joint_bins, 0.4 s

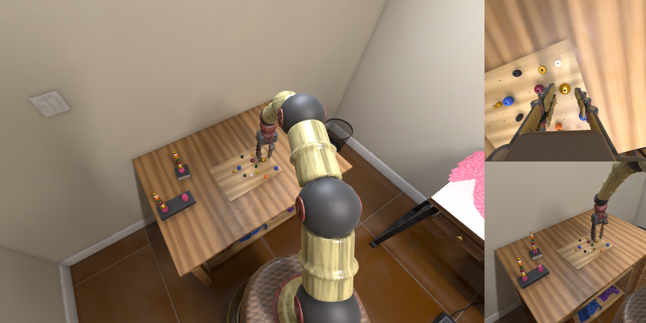R joints 6 44 30 65 0 42 -10, 720 -66 49, 0 0 -100, 7 -100 0, 43. Torso joints 256. Base. Camera 53 177 977, 57 -11 -81, -18 -98 0

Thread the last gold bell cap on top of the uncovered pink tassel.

128 128 128 128 128 128 128 83 128 128 128 128
